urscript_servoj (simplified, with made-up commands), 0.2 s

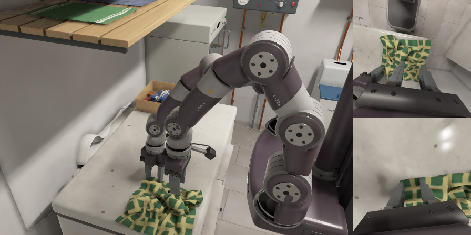R joints -25 47 22 75 10 34 -69, 485 28 21, 0 10 -99, -100 8 1, 40. L joints -3 3 20 122 -1 35 3, 346 176 172, -1 0 -100, 1 100 0, 40. Torso joints 737. Base. Camera 162 770 812, 26 -80 -54, -95 -32 2
right: servoj([-0.4288, 0.8257, 0.3802, 1.3029, 0.1684, 0.5943, -1.2006])
right: rq_move(146)
left: servoj([-0.0502, 0.0606, 0.3525, 2.1312, -0.0091, 0.6029, 0.0520])
left: rq_move(146)
set_torso([0.737])
set_base([0.000, 0.000, 0.0000])

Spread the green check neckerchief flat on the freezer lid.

right: servoj([-0.4284, 0.8291, 0.3818, 1.3018, 0.1694, 0.5906, -1.2020])
